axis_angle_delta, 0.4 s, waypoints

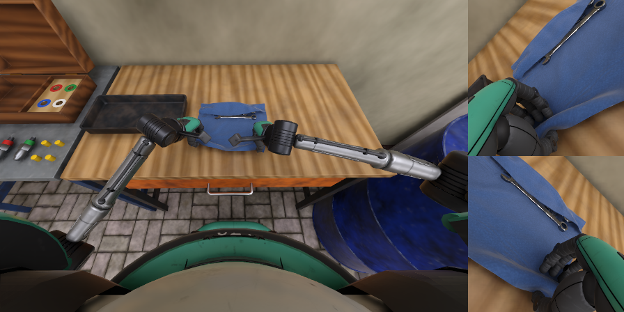R 424 -85 814, 2 -1 -100, 100 6 2, 28, tips 16 30 123, 21 71 125, 4 75 124, -13 72 122, -28 74 109. L 440 132 813, 1 -2 -100, -98 20 -2, 20, tips 16 -36 121, 21 -69 124, 4 -73 124, -12 -72 122, -28 -74 109. Base. Head 0 54. Camera 121 0 1284, 48 0 -88, 0 -100 0

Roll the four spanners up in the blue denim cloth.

right position: 0.4 0.0 -0.3; rotation: -0.28 0.95 -0.15 0.4; gripper: 3.9; thumb: -0.1 -0.9 0.2; index: 0.0 0.3 0.0; middle: 0.0 0.0 0.1; ring: 0.0 0.2 0.0; little: 0.0 0.2 0.0
left position: 0.4 0.0 -0.3; rotation: 0.30 0.95 0.05 0.4; gripper: 3.8; thumb: -0.2 1.7 0.4; index: 0.0 -0.4 0.1; middle: 0.0 -0.1 0.1; ring: 0.0 -0.1 0.0; little: 0.0 -0.2 0.0
base: 0.0 0.0 0.0
